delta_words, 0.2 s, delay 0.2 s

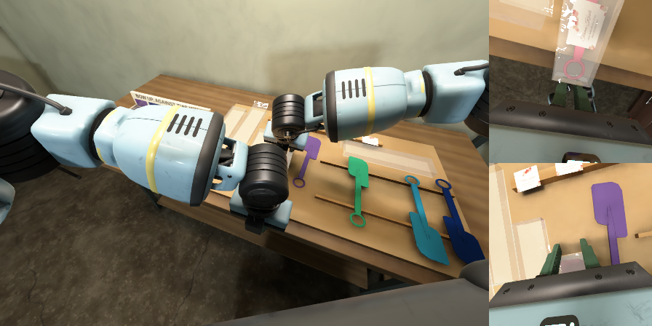R 128 403 417, 17 87 46, 93 0 -36, 37. L 33 417 168, 2 100 5, 93 0 -36, 14. Base. Head -8 49. Camera 436, 0 75 66, 100 0 0

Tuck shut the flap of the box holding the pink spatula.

R right 1 up 8 away 5 tipnear 1 L left 4 up 6 near 10 tipaway 0 open 6 B500500500
